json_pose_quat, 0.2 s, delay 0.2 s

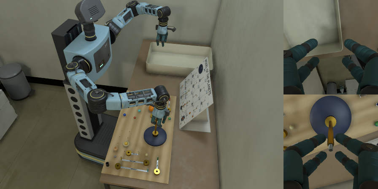R 558 -235 158, 0 0 -100, 21 98 0, 15, tips 18 -15 131, 19 15 131, -19 16 131, -19 -15 131. L 387 371 272, 0 0 -100, 0 -100 0, 43, tips 19 30 131, 19 -29 131, -19 -29 131, -19 29 131. Base. Camera 738 -1008 1175, -24 66 -71, 94 34 0
{"right": {"position": [0.558, -0.235, 0.158], "rotation": [0.000, 0.106, 0.994, 0.001], "gripper": 0.015, "thumb": [0.018, -0.015, 0.131], "index": [0.019, 0.015, 0.131], "middle": [-0.019, 0.016, 0.131], "ring": [-0.019, -0.015, 0.131]}, "left": {"position": [0.387, 0.371, 0.272], "rotation": [0.001, 1.000, 0.000, -0.001], "gripper": 0.043, "thumb": [0.019, 0.030, 0.131], "index": [0.019, -0.029, 0.131], "middle": [-0.019, -0.029, 0.131], "ring": [-0.019, 0.029, 0.131]}, "base": [0.000, 0.000, 0.000]}

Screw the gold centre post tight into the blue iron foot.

{"right": {"position": [0.552, -0.216, 0.159], "rotation": [0.003, -0.394, 0.919, 0.000], "thumb": [0.018, -0.016, 0.131]}, "left": {"index": [0.019, -0.029, 0.132], "middle": [-0.019, -0.029, 0.132], "ring": [-0.019, 0.029, 0.132]}}
